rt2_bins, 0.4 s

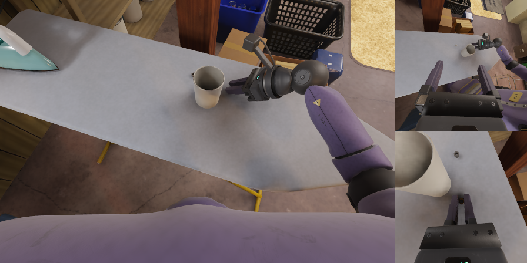R 436 -92 680, 36 66 -66, 88 -48 0, 12. L 378 197 965, 48 -63 -61, -56 -76 34, 68. Camera 137 0 1097, 39 0 -92, -1 -100 0

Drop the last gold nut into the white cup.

0 122 116 177 127 128 115 255 128 128 128 128 128 128 0
